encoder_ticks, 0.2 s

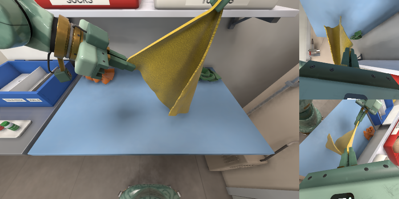R joints 124 40 -54 100 161 -123 -31, 451 -123 1208, 16 53 -84, 47 71 53, 3. L joints 169 42 -136 132 129 -18 167, 459 55 1077, 37 -71 -60, 93 25 29, 3. Torso joints 202. Base. Head 0 50. Camera 206 0 1229, 64 0 -77, 0 -100 0
3458,2505,1432,3185,3877,652,1697,3,3973,2531,499,3549,3520,1847,3943,3,202,0,0,2048,2048,2617

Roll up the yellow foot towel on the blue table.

3470,2532,1409,3224,3865,696,1791,0,3942,2603,613,3519,3599,1632,3925,0,202,0,0,2048,2048,2616
